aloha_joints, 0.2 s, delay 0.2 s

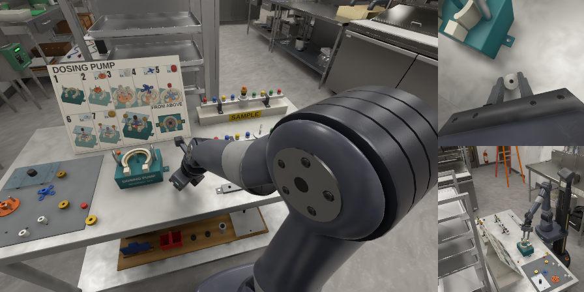R joints -18 11 114 24 30 138, 426 169 18, 36 33 -87, 67 -74 -1, 30. Torso joints 372. Base. Camera 21 135 543, 71 -17 -69, -23 -97 0
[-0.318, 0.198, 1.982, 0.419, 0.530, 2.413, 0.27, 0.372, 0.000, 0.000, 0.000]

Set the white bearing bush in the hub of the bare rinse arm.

[-0.225, 0.080, 1.903, 0.321, 0.713, 2.532, 0.00, 0.372, 0.000, 0.000, 0.000]
